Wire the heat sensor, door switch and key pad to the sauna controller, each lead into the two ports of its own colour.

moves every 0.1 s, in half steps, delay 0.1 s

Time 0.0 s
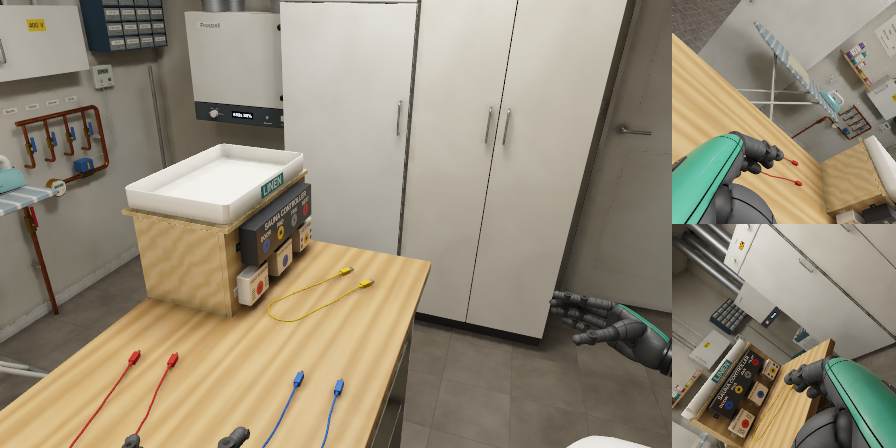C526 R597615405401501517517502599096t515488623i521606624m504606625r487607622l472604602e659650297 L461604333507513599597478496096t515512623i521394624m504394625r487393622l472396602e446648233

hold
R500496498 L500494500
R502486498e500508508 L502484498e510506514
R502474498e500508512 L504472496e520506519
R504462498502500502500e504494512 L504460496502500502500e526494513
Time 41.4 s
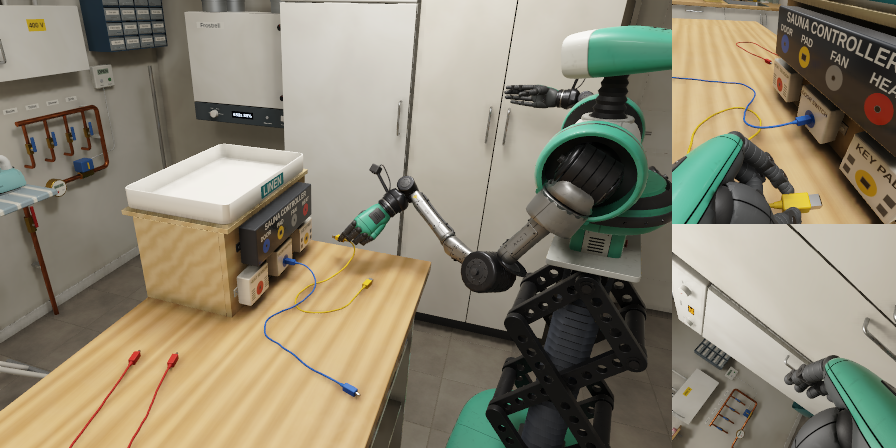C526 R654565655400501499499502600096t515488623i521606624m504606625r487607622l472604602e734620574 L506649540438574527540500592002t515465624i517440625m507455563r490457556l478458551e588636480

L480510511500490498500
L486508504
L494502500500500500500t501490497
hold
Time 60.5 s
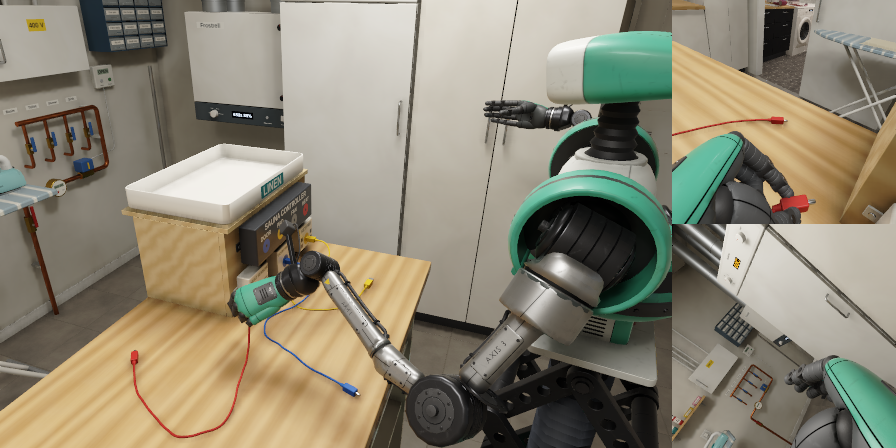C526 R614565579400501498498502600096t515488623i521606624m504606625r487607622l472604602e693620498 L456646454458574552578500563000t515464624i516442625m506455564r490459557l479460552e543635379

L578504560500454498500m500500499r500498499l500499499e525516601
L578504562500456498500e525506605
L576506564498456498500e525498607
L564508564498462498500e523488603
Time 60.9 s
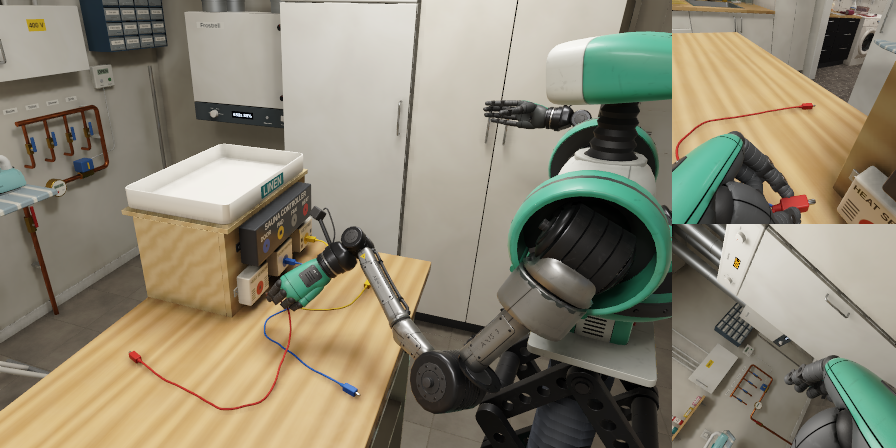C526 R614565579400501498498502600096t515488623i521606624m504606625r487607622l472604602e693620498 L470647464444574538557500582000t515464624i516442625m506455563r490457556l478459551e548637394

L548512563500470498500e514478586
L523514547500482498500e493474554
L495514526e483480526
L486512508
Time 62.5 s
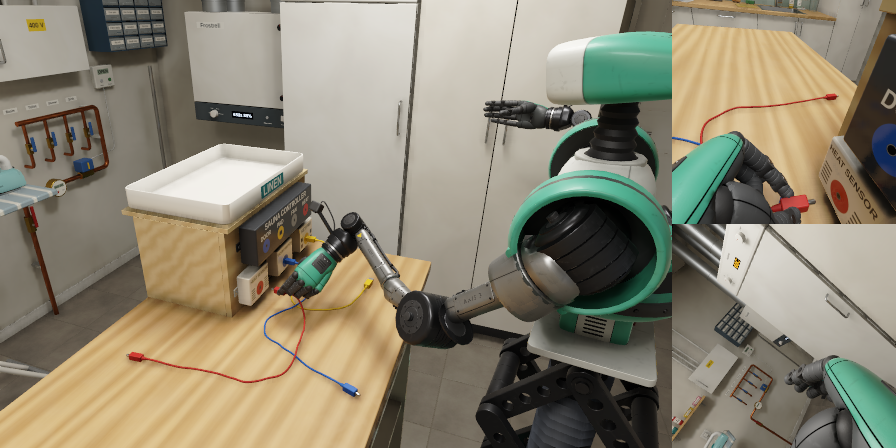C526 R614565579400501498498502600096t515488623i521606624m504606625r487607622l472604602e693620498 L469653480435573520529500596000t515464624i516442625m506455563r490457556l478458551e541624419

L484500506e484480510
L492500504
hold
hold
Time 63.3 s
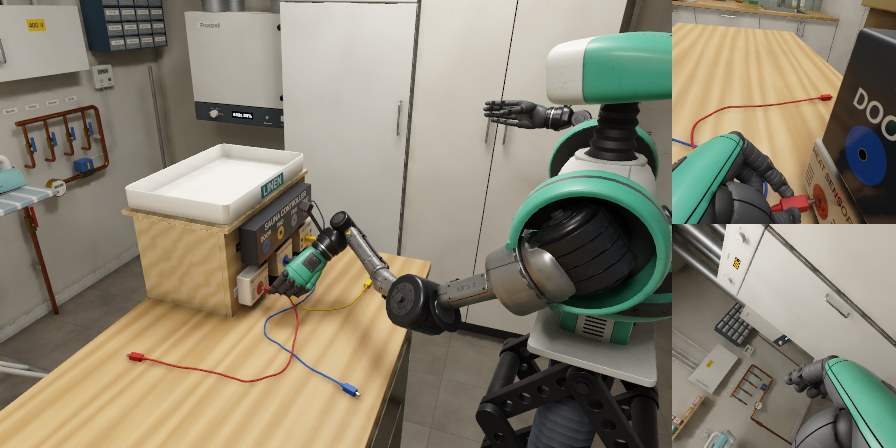C526 R614565579400501498498502600096t515488623i521606624m504606625r487607622l472604602e693620498 L464653481435573519528500596000t515464624i516442625m506455563r490457556l478458551e539620421

L494500502
L494500502e492492500
L494500502e492490500
L492500502
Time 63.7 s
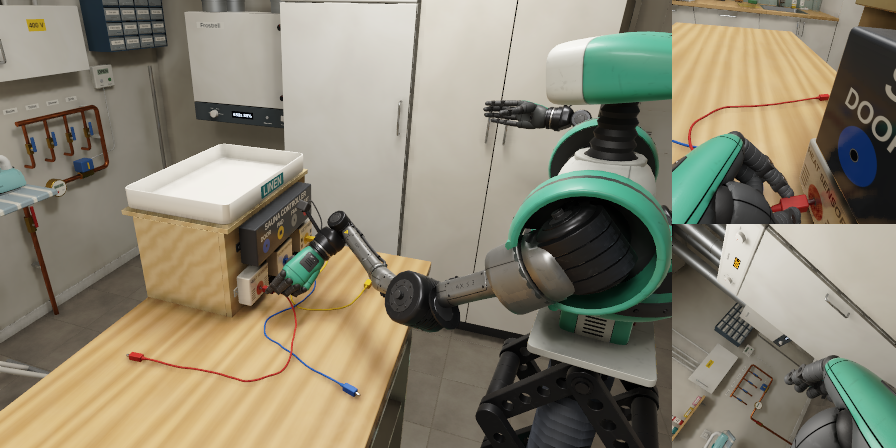C526 R614565579400501498498502600096t515488623i521606624m504606625r487607622l472604602e693620498 L463653481435573519528500596000t514464624i516442625m506455563r490457556l478458551e537619421

L490500504t506474489
L490500504
L492500504e492494500
Le492494498
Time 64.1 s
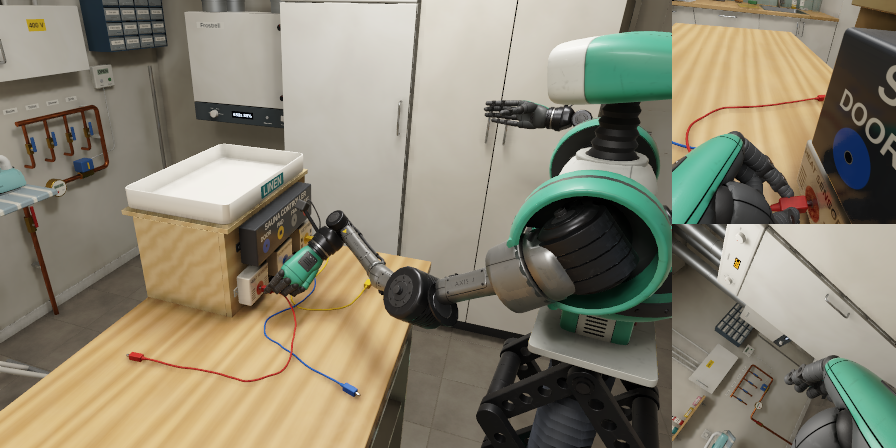C526 R614565579400501498498502600096t515488623i521606624m504606625r487607622l472604602e693620498 L463653481435573519528500596000t513464624i516442625m506455563r490457556l478458551e537618422

hold
hold
hold
L492502504
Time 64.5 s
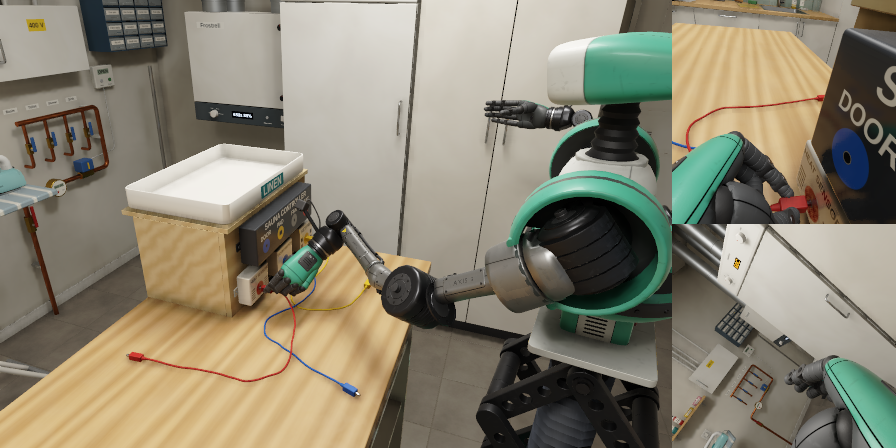C526 R614565579400501498498502600096t515488623i521606624m504606625r487607622l472604602e693620498 L463653482435573519528500596000t514464624i516442625m506455563r490457556l478458551e536618422

L490504508
L490504508e494486506
L488502508e490486504
Le494490502
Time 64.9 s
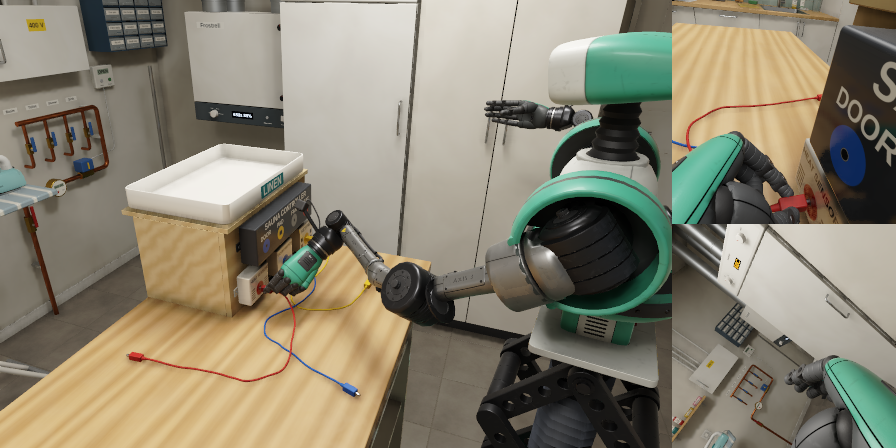C526 R615565579400501498498502600096t515488623i521606624m504606625r487607622l472604602e693620498 L462653482435573518527500596000t513463624i516442625m506455563r490457556l478458551e536617422

hold
Lt508475489i505526488
hold
Lt507481493i504520492
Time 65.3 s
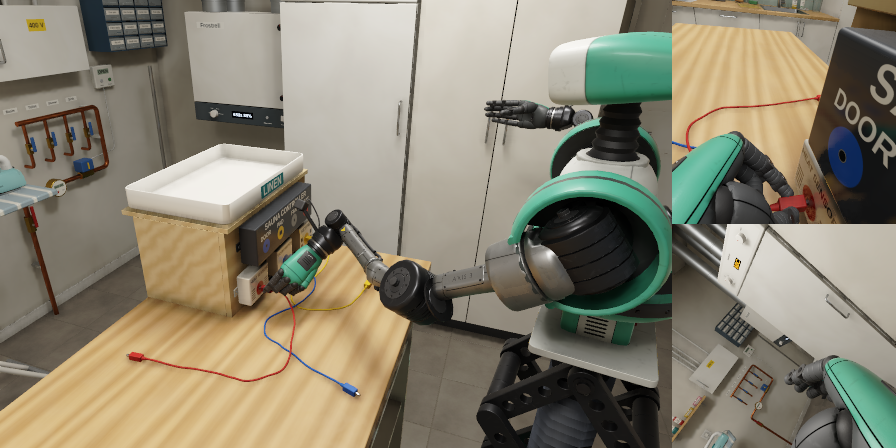C526 R615565579400501498498502600096t515488623i521606624m504606625r487607622l472604602e693620498 L462653482435573518527500596000t513463623i516442625m506455563r490457556l478458551e535616422

L494502502t502493498i501507498
L498500500t499501500i499500500
L498502500t499502500i497499499
L500502500t500502500i499499500
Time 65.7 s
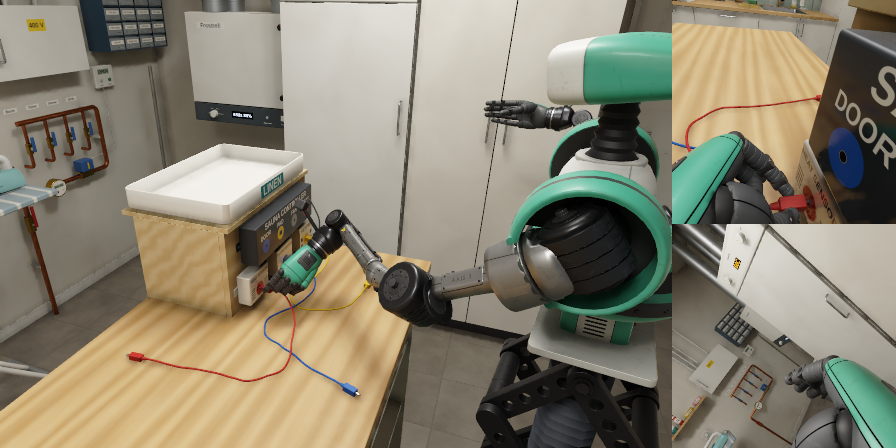C526 R614565579400501498498502600096t515488623i521606624m504606625r487607622l472604602e693620498 L462653482435573519528500596002t513464624i516440626m506455563r490457556l478458551e535616422

L508504498500496500500t501502500i500498500
L516508494500494500500t501505500i499496500m500500502r500501501l500501501
L520510493500494500500t501505500i499495499r500501502
L520510493i499497500m500501507r500502506l500501504
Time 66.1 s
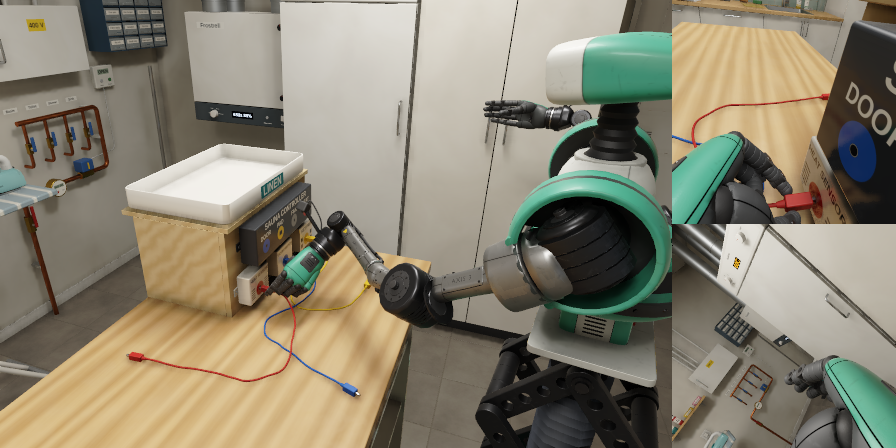C526 R614565579400501498498502600096t515488623i521606624m504606625r487607622l472604602e693620498 L465655481434573517524500597008t514469624i515436625m506455564r490458557l478459551e536618422

L514508494t501502500i500499500m500501504r500501504l501501504
Lm500501507r500503505l501501506
Lt501501501m500500505r500502504
Li500501500m500500505l500501504
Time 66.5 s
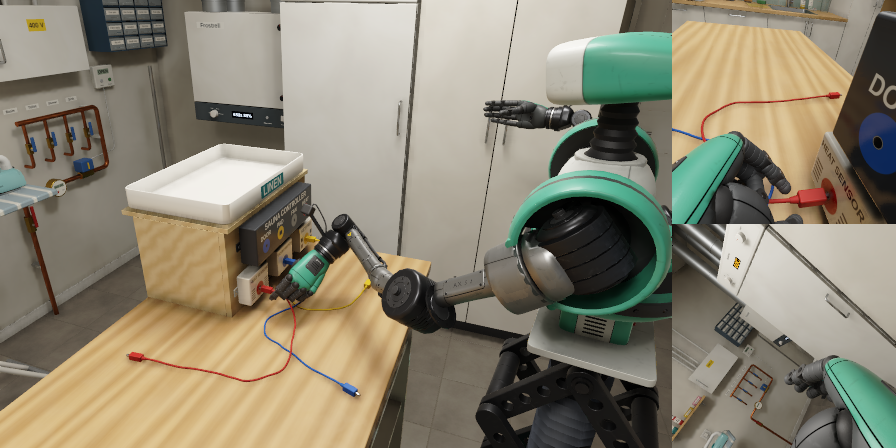C526 R614565579400501498498502600096t515488623i521606624m504606625r487607622l472604602e693620498 L467656480434573516524500597010t514471624i515434625m507457571r490461563l479461557e537619420

Lt501499500i500503500m500500503r500499503
L498498500t500495500i500505500
L498496500
Lt500496500i501505500
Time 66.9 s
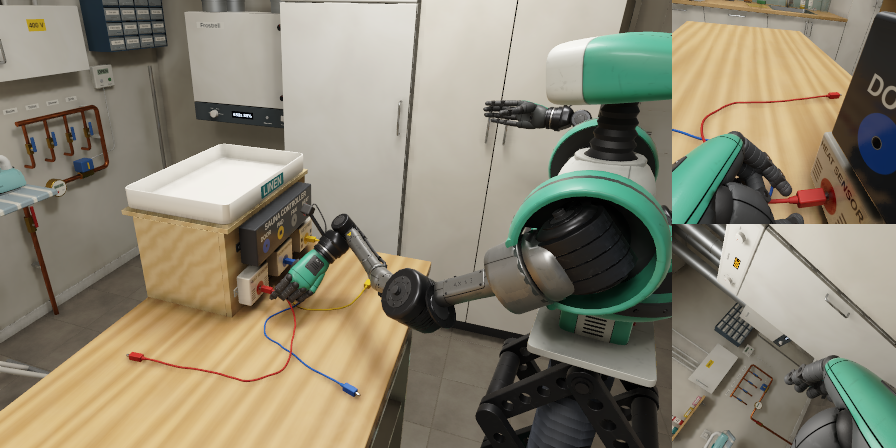C526 R614565579400501498498502600096t515488623i521606624m504606625r487607622l472604602e693620498 L466655481434573516524500597005t515468624i515438625m507457574r490460566l478461559e537619421

Lt500496500i500505500
Lt500496500i500505500
Lt500496500i500505500
Lt500496500i501506500
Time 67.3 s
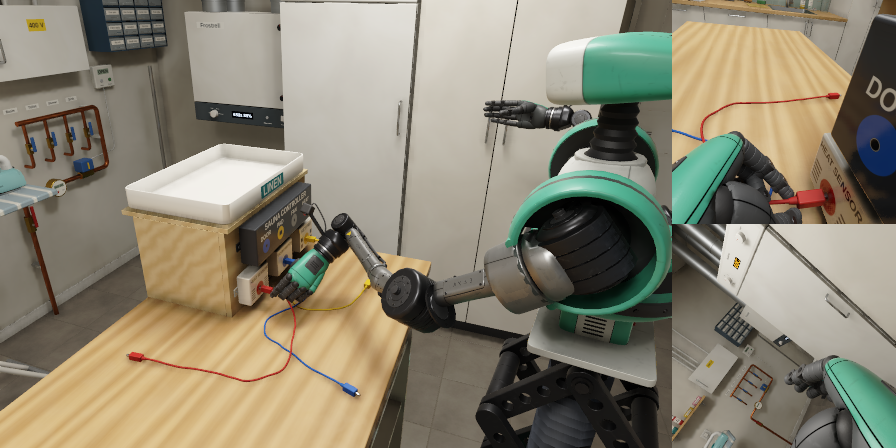C526 R614565579400501498498502600096t515488623i521606624m504606625r487607622l472604602e693620498 L466655481434573516524500597000t515464624i516443626m507457574r490460566l478461559e537619421

Lt500496500i500501500
L498498502t500499500i500503499
L496496504t501492497i502510496m500500499r500500499l501500499
Lt502486494i503518493m500500497r500500497l501499497
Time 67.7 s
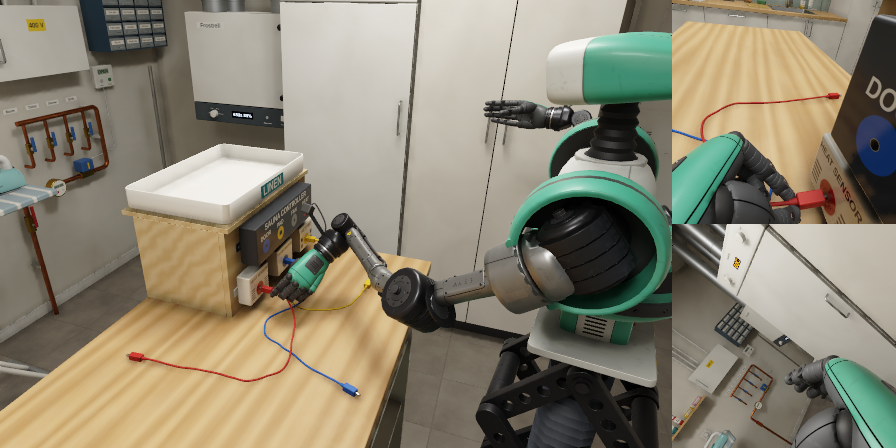C526 R614565579400501498498502600096t515488623i521606624m504606625r487607622l472604602e693620498 L466655481434573516524500597000t514462625i516444626m507457574r490460566l478461559e537619421

L496498504t503480492i504523491
L494500504i504522491m500500497r500500497
L492498504m500500497r500500497l500500498
Lm500500497l500500498
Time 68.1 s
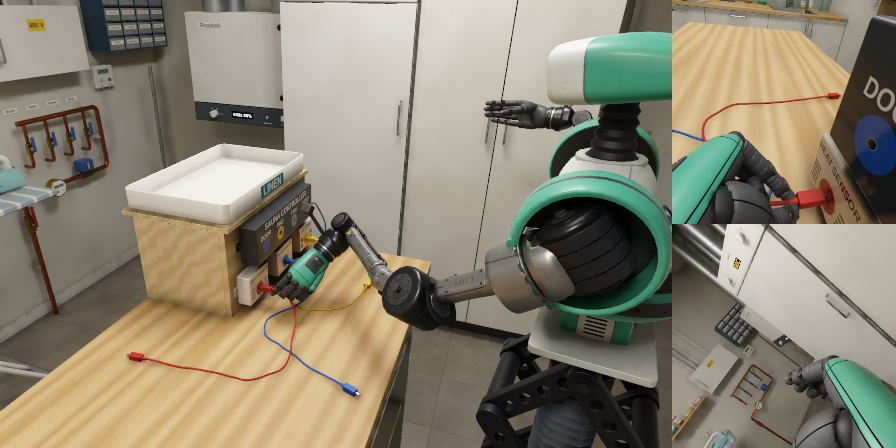C526 R614565579400501498498502600096t515488623i521606624m504606625r487607622l472604602e693620498 L466655481434573516524500597000t514460624i516447626m507457571r490460562l479460556e537618421

Lm500500497r500500497l500499498
L492500504m500500497r500500497l501499498
hold
Lm500500497r500499498l500499498
L490500506
L488500506
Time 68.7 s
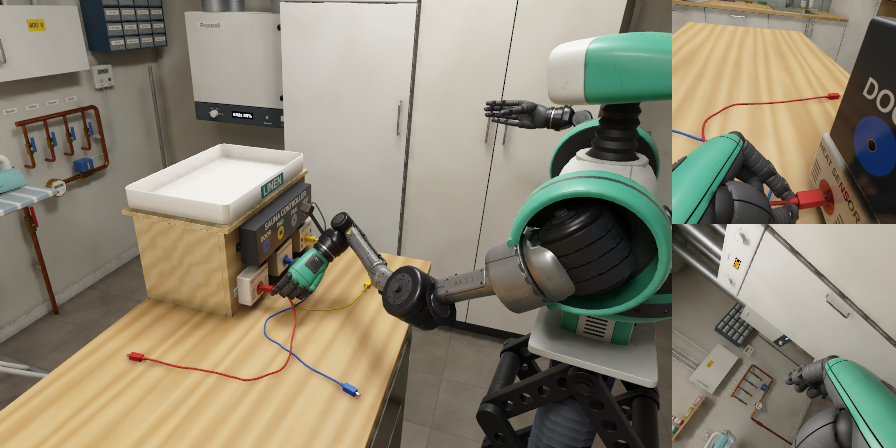C526 R614565579400501498498502600096t515488623i521606624m504606625r487607622l472604602e693620498 L466655481434574516524500597000t514460624i516447626m507456565r491459558l479459553e537618422

L486500506502502502500m500499498r499499499l500499498
L484500508
hold
Lm500499499r500499499
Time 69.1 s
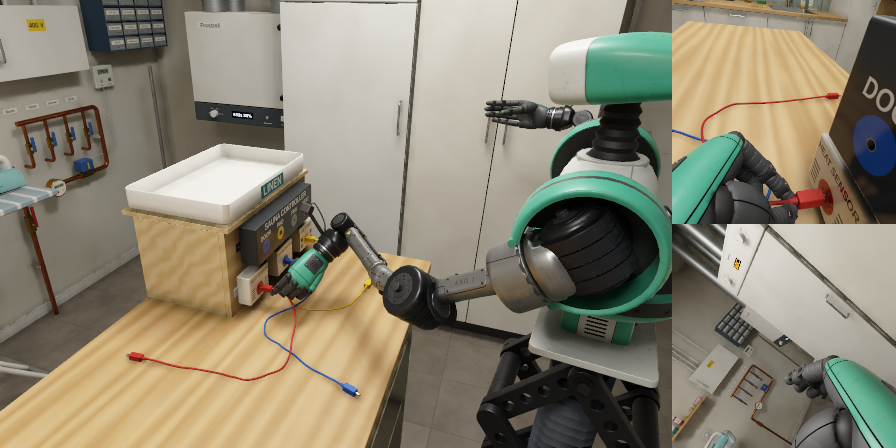C526 R615565579400501498498502600096t515488623i521606624m504606625r487607622l472604602e693620498 L466655481434573516524500597000t513459623i516448625m507455563r490458557l478458551e537618422

hold
hold
L494498502
L498498500
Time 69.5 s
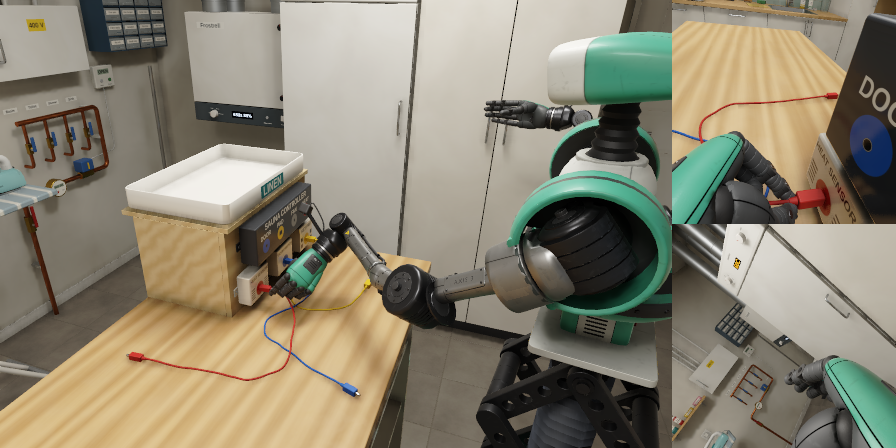C526 R614565579400501498498502600096t515488623i521606624m504606625r487607622l472604602e693620498 L465655481434573516524500597000t513459623i516448625m507455563r490458556l478458550e537618422

L504500498
L508498498
hold
hold
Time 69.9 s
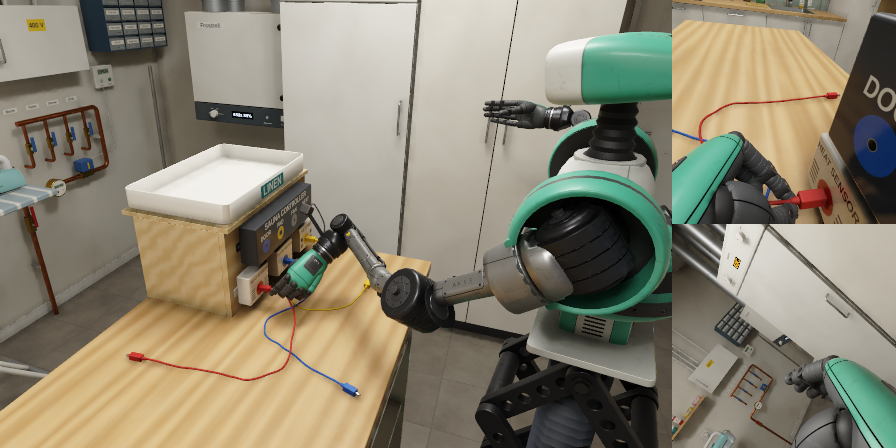C526 R613565579400501498498502600096t515488623i521606624m504606625r487607622l472604602e693620498 L466656481434573517524500597000t514458623i517449625m507455563r490458556l478458550e537619420

L506496500
hold
Lr500499500
L502496502t502492496i502509495m500501503r500500502l500501501
L500496502t501507500i499493500m500502507r500501503l501502505
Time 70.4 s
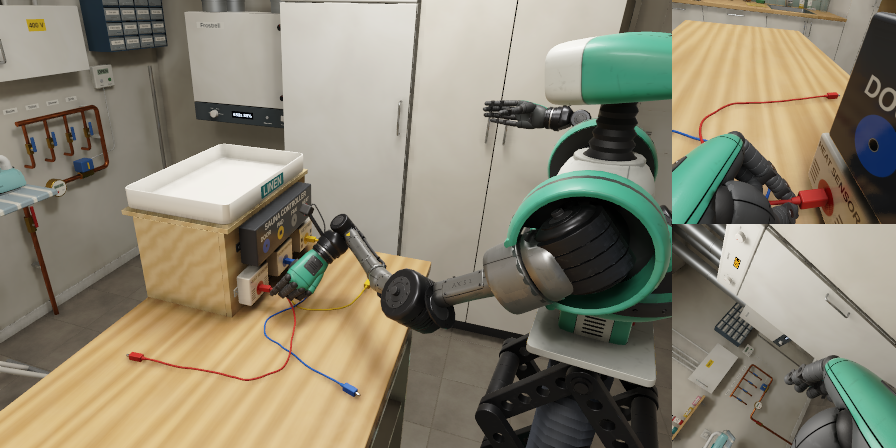C526 R614565579400501498498502600096t515488623i521606624m504606625r487607622l472604602e693620498 L466656481434573517524500597000t514458623i517449625m507455562r490458556l478458550e537619420

L500496502t501518501i498481500m500501507r500502508l500502506
L502494500t501520502i498479501m500501508r500501505l501502507
L514488496500502500500t500515501i498483500m500502504
L526480491500508498500t499506500i499494500m500501503r500500502
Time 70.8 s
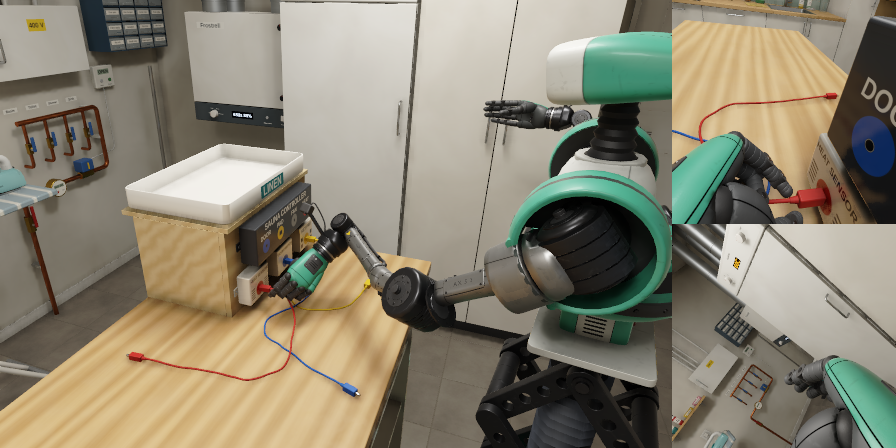C526 R614565579400501498498502600096t515488623i521606624m504606625r487607622l472604602e694620498 L466655481434573517525500597016t515475624i515431625m507457571r490459563l479461557e537619420

L528474487500524498500t500501500m499499502l500500502e486524440
L526474483498540498500i500502500r500500502l500500501e478526415
L526478483498548498500r500500502e480522407
L526480483498550498500e482516408
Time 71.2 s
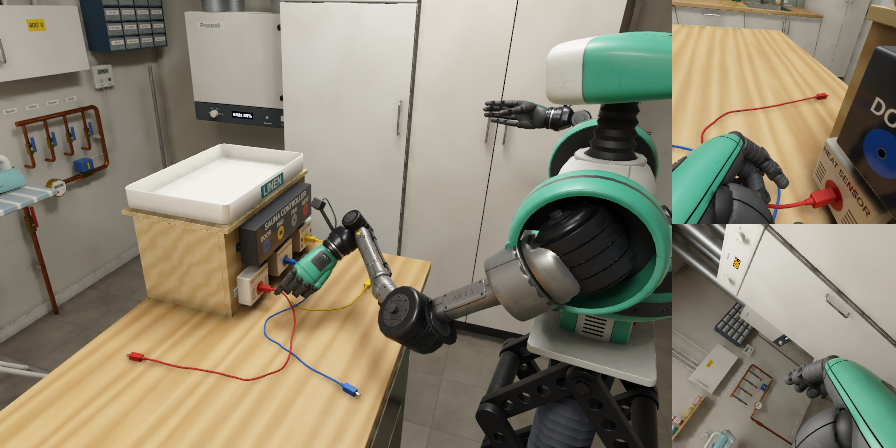C526 R614565579400501498498502600096t515488623i521606624m504606625r487607622l472604602e693620498 L472649479440574530545500590020t515478624i515428625m506457574r490459565l479461560e533624404

L523480481500550500500r500501501e484506406
L521482479500550500500
L519484472498550498500
L515490468498550498500
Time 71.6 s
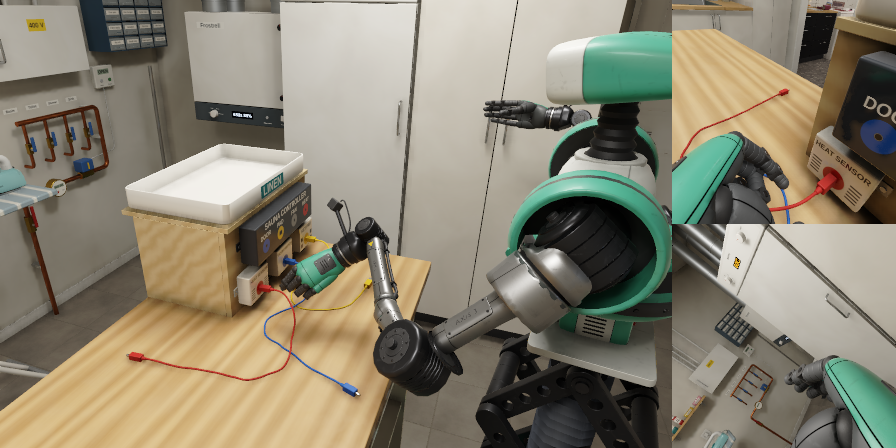C526 R614565579400501498498502600096t515488623i521606624m504606625r487607622l472604602e693620498 L477646476453574548571500570020t515478624i515429625m506456574r490460566l479461560e531625389

L511494466498550498500
L507498464498550500500e493464396
L505502462498550500500e495452398
L503504462498550498500
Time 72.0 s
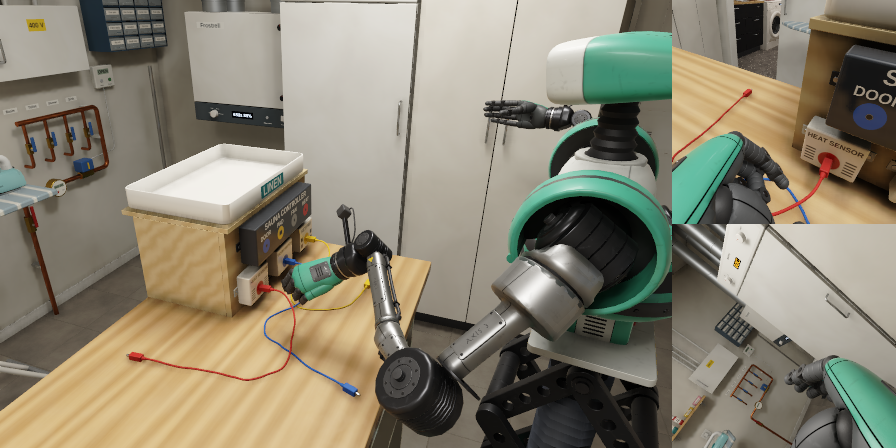C526 R614565579400501498498502600096t515488623i521606624m504606625r487607622l472604602e693620498 L481644469474576560592500539020t515478624i515429625m506456574r490460566l479461560e530620367

L501504464498550498500
L501504464500550500500
L501506464500550500500
L499506464498550500500
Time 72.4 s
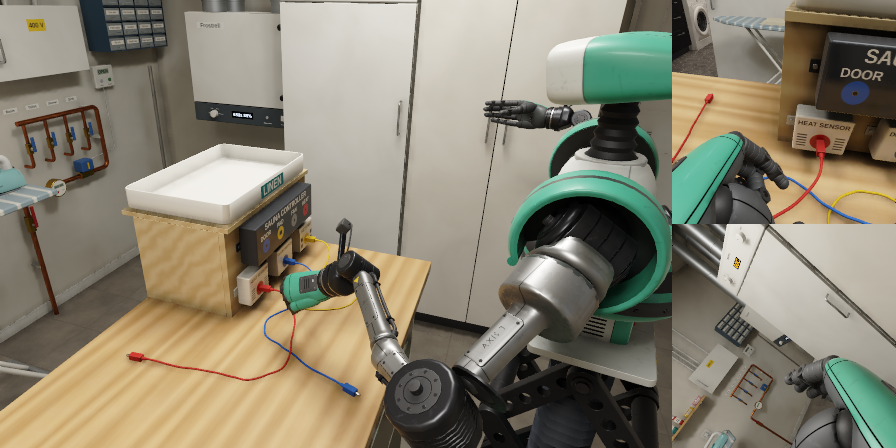C526 R614565579400501498498502600096t515488623i521606624m504606625r487607622l472604602e693620498 L483646462498577564600500503020t515478624i515429625m506456574r490460566l479461560e530609349

L497506466498544500500
L497504468498536500500
L497504468500522500500
L499504470
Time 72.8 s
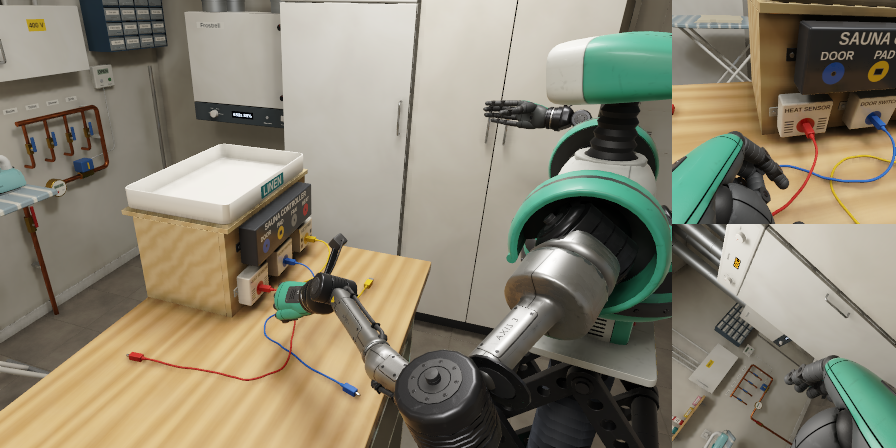C526 R614565579400501498498502600096t515488623i521606624m504606625r487607622l472604602e693620498 L484647453519578560595500469020t515478624i515429625m506456574r490460566l479461560e531596339

L503504480
hold
hold
hold
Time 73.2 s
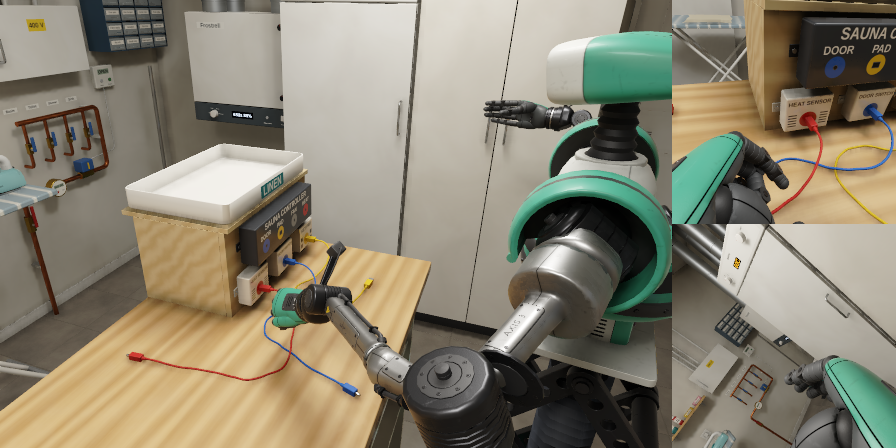C526 R614565579400501498498502600096t515488623i521606624m504606625r487607622l472604602e693620498 L484647450521578560595500467020t515478624i515429625m506456574r490460566l479461560e532594337

B500498500
B498492500
B496484499
B494475499
B493467499
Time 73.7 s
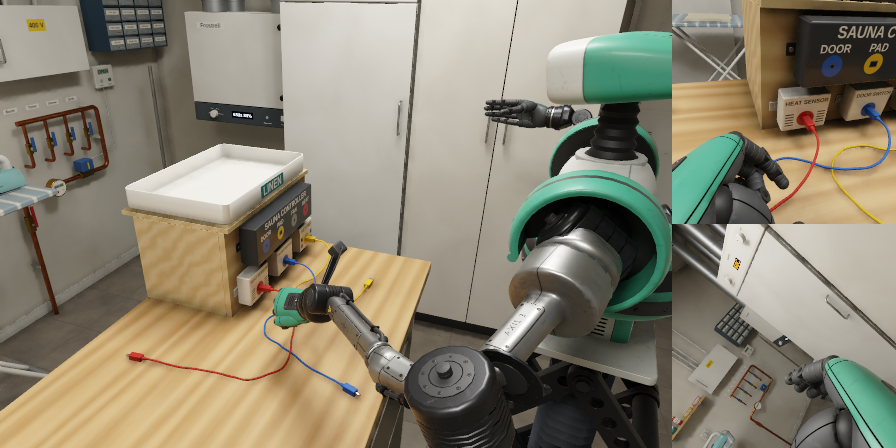C526 R616565581400502498498502600096t515488623i521606624m504606625r487607622l472604602e698620503 L487648453521577560594500467020t515478624i515429625m506456574r490460566l479461560e536594342

B492461499
B491457498
B490455498
L500500500 B490455498
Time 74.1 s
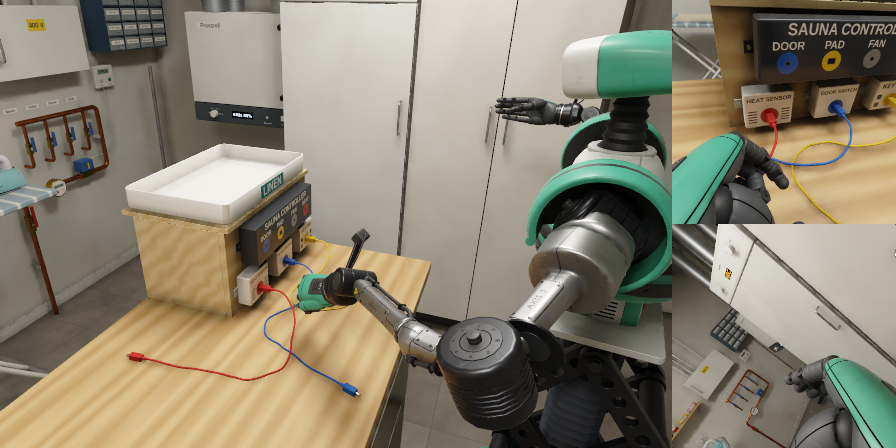C526 R630565595400501499499502600096t515488623i521606624m504606625r487607622l472604602e711620516 L499647467521578559594500467020t515478624i515429625m506456574r490460566l479461560e548594356

B491456498
B491458499
B492462499
B493468499
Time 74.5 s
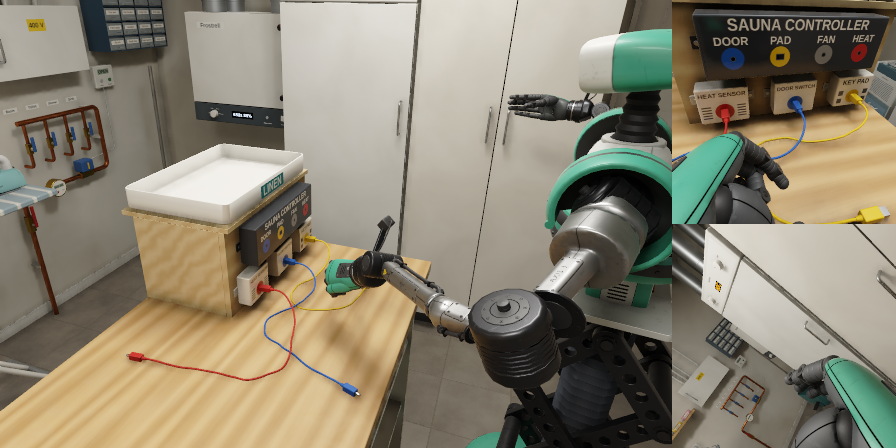C526 R642565608400501499499502600096t515488623i521606624m504606625r487607622l472604602e721620526 L511647480521578559594500466020t515478624i515429625m506456574r490460566l479461560e558594367

B495476499
B496484499
B498493499
hold
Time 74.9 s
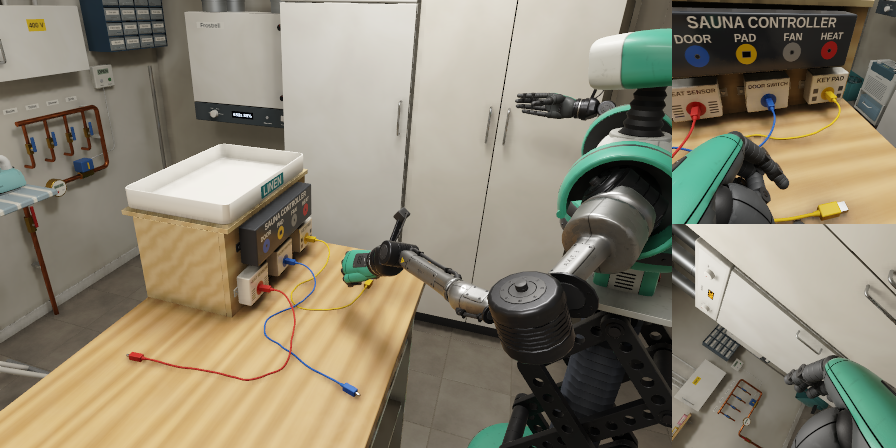C526 R651566617400501499499502600096t515488623i521606624m504606625r487607622l472604602e729620535 L519647490521578559594500466020t515478624i515429625m506456574r490460566l479461560e565594376

hold
hold
L500498502500502500500
L502498502
